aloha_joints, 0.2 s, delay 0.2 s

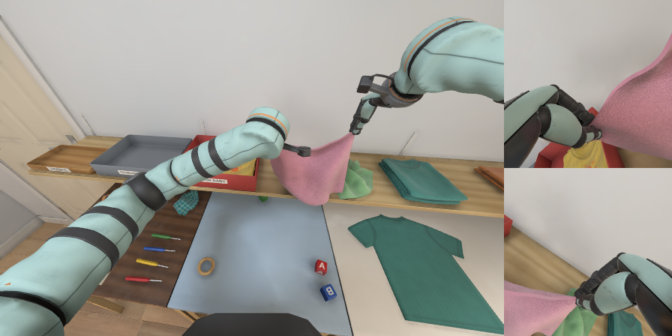R joints 105 85 -79 115 109 -91 101, 469 -263 590, 7 11 -99, 96 -28 4, 0, tips 12 36 104, 18 41 105, 4 35 103. L joints 73 16 -45 104 67 -127 113, 487 -62 512, 30 -11 -95, -95 7 -31, 0, tips 13 -33 104, 18 -41 105, 3 -38 105. Torso joints 412. Base. Head 0 40. Camera 82 -2 794, 76 0 -65, 0 -100 0
[1.278, 0.284, -0.792, 1.817, 1.165, -2.216, 1.975, 0.00, 0.013, -0.033, 0.104, 0.018, -0.041, 0.105, 0.003, -0.038, 0.105, 1.839, 1.482, -1.380, 2.006, 1.906, -1.594, 1.766, 0.00, 0.012, 0.036, 0.104, 0.018, 0.041, 0.105, 0.004, 0.035, 0.103, 0.412, 0.000, 0.000, 0.000, 0.000, 0.700]

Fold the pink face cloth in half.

[1.330, 0.279, -0.734, 1.774, 1.408, -2.315, 1.938, 0.00, 0.016, -0.061, 0.090, 0.015, -0.022, 0.095, 0.005, -0.029, 0.100, 1.728, 1.593, -1.346, 2.101, 1.861, -1.410, 1.579, 0.00, 0.016, 0.060, 0.090, 0.015, 0.021, 0.094, 0.004, 0.030, 0.100, 0.412, 0.000, 0.000, 0.000, 0.002, 0.699]
